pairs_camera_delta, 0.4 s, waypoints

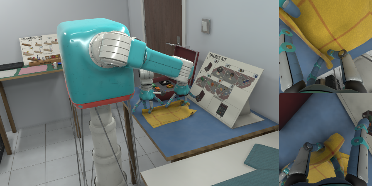R 233 56 1401, 3 84 54, 47 47 -75, 18, tips 0 -16 123, 93 0 111, 0 15 123, -96 0 109. L 46 95 1352, 6 93 37, 45 31 -84, 17, tips 0 15 123, 95 0 109, 0 -15 123, -96 0 108. Base. Camera 620, -7 -92 -37

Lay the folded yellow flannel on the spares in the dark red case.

R: position x=+1 y=-28 z=-21 rotation rx=-0.3 ry=+3.4 rz=+2.0 grip=+22 thumb thumb_x=+0 thumb_y=-11 thumb_z=+0 index index_x=+3 index_y=+0 index_z=-3 middle middle_x=+0 middle_y=+12 middle_z=+0 ring ring_x=+0 ring_y=+0 ring_z=+0 | L: position x=-3 y=-36 z=-9 rotation rx=+0.3 ry=+4.1 rz=+1.7 grip=+23 thumb thumb_x=+0 thumb_y=+11 thumb_z=+0 middle middle_x=+0 middle_y=-11 middle_z=+0 ring ring_x=+0 ring_y=+0 ring_z=+0 | base forward=+0 left=+0 turn_left=+0.0
